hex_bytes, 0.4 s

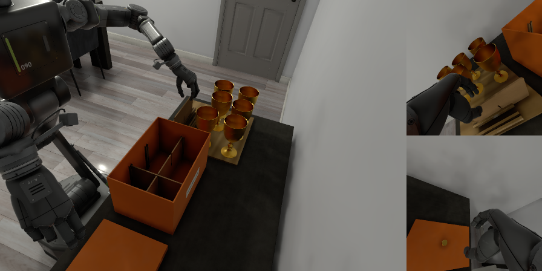R -219 491 255, 0 100 0, 71 0 -71, 52, tips 15 14 124, 24 80 125, 6 80 125, -10 40 66, -22 39 60. L -11 655 980, 9 100 -3, -93 9 35, 28, tips 15 -26 124, 24 -68 126, 7 -68 126, -9 -40 66, -21 -39 59. Base. Camera 826, 6 67 74, 100 -9 0

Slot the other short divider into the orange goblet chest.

80080080080080080075F80080080080080080080080080080080080080080080080882C9CB7FC81A7E0DF08017BA80080186B7F480086C7F4800800800800800800800800800
